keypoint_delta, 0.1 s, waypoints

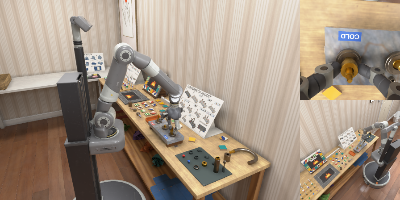R 143 717 1195, -2 100 4, -43 -5 90, 27, tips 0 -28 176, 30 125 157, 0 23 179, -30 125 157. Base. Camera 822, -1 39 92, 100 1 0

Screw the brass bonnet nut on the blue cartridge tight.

R499500500487498515519500487t500518493i500493506m500476489r500493506 B500500500
